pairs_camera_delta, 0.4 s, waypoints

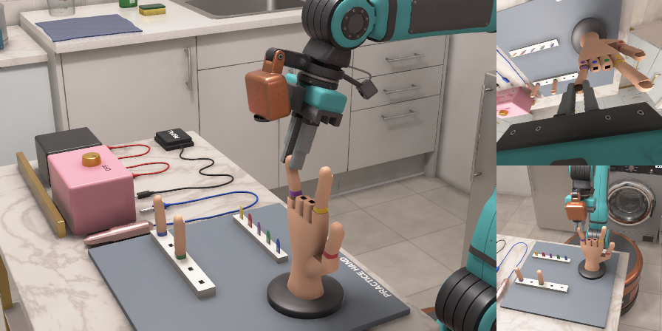R 69 -11 1115, -28 93 24, 46 35 -82, 15. Camera 674, -1 -92 -40

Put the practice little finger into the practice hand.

position x=-1 y=+13 z=+5 grip=-15
